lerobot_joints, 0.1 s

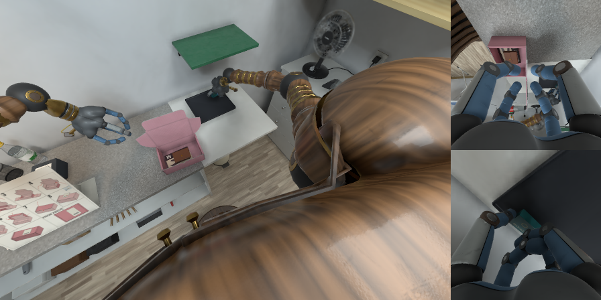R joints 49 70 -104 60 70 -34 -77, 931 -435 45, 57 8 -82, -16 99 -1, 65, tips 0 -41 187, -16 0 145, -1 44 182, 26 0 112. L joints 53 92 -101 102 110 -62 -99, 675 171 270, -4 -43 -90, 77 56 -30, 36, tips 0 28 179, 28 0 179, 0 -28 179, -27 0 179. Torso joints 523. Base. Camera 96 -33 848, 40 -24 -88, -51 -86 0
{"right_j1.pos": 48.6, "right_j2.pos": 69.9, "right_j3.pos": -103.7, "right_j4.pos": 60.4, "right_j5.pos": 69.7, "right_j6.pos": -33.9, "right_j7.pos": -77.3, "right_grip.pos": 33, "right_thumb_x.pos": 0.0, "right_thumb_y.pos": -41.0, "right_thumb_z.pos": 186.7, "right_index_x.pos": -16.4, "right_index_y.pos": 0.0, "right_index_z.pos": 144.6, "right_middle_x.pos": -0.6, "right_middle_y.pos": 43.8, "right_middle_z.pos": 181.8, "right_ring_x.pos": 25.6, "right_ring_y.pos": 0.2, "right_ring_z.pos": 111.8, "left_j1.pos": 52.5, "left_j2.pos": 92.4, "left_j3.pos": -101.2, "left_j4.pos": 102.1, "left_j5.pos": 110.4, "left_j6.pos": -61.9, "left_j7.pos": -98.6, "left_grip.pos": 18, "left_thumb_x.pos": 0.0, "left_thumb_y.pos": 27.8, "left_thumb_z.pos": 178.8, "left_index_x.pos": 27.5, "left_index_y.pos": -0.1, "left_index_z.pos": 178.7, "left_middle_x.pos": -0.4, "left_middle_y.pos": -27.6, "left_middle_z.pos": 178.7, "left_ring_x.pos": -27.3, "left_ring_y.pos": 0.0, "left_ring_z.pos": 178.8, "t1.pos": 523.2, "forward.pos": 0.0, "left.pos": 0.0, "turn_left.pos": 0.0}

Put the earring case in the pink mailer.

{"right_j1.pos": 51.8, "right_j2.pos": 71.8, "right_j3.pos": -104.4, "right_j4.pos": 66.7, "right_j5.pos": 67.5, "right_j6.pos": -35.9, "right_j7.pos": -73.4, "right_grip.pos": 26, "right_thumb_x.pos": 0.0, "right_thumb_y.pos": -34.5, "right_thumb_z.pos": 185.6, "right_index_x.pos": -22.1, "right_index_y.pos": 0.0, "right_index_z.pos": 137.8, "right_middle_x.pos": -0.8, "right_middle_y.pos": 36.1, "right_middle_z.pos": 179.8, "right_ring_x.pos": 26.1, "right_ring_y.pos": 0.2, "right_ring_z.pos": 114.2, "left_j1.pos": 52.6, "left_j2.pos": 92.4, "left_j3.pos": -101.2, "left_j4.pos": 102.3, "left_j5.pos": 110.3, "left_j6.pos": -61.8, "left_j7.pos": -98.5, "left_grip.pos": 18, "left_thumb_x.pos": 0.0, "left_thumb_y.pos": 27.4, "left_thumb_z.pos": 179.1, "left_index_x.pos": 27.9, "left_index_y.pos": -0.1, "left_index_z.pos": 179.3, "left_middle_x.pos": -0.3, "left_middle_y.pos": -28.0, "left_middle_z.pos": 178.9, "left_ring_x.pos": -27.7, "left_ring_y.pos": 0.0, "left_ring_z.pos": 178.9, "t1.pos": 523.7, "forward.pos": -0.1, "left.pos": 0.0, "turn_left.pos": 0.0}
